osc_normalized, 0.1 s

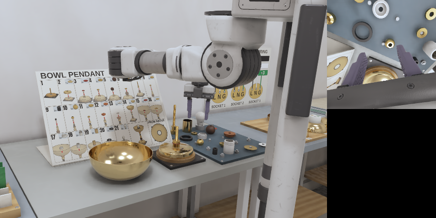R 386 -475 109, -1 1 -100, -100 -2 1, 54. Base. Camera 179 738 425, 27 -93 -23, -96 -28 4

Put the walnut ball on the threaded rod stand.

[-0.033, -0.133, -0.025, 0.009, 0.001, 0.030, 0.01, 0.000, 0.000, 0.000]
